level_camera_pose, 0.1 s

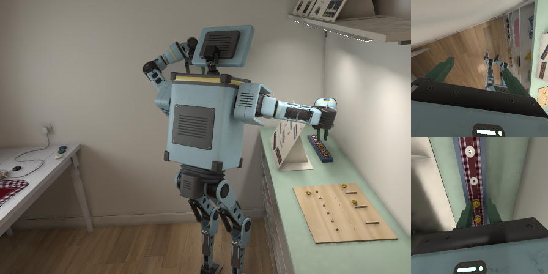R 612 797 1779, 0 100 0, 100 0 9, 31. L -104 421 2114, 0 100 1, 83 0 -56, 110. Base. Camera 1670, -4 37 93, 100 10 0
R653699695500600500600500509031 L474605778500600501583500444110 B500500500

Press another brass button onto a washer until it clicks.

R654700695500600500599500513031
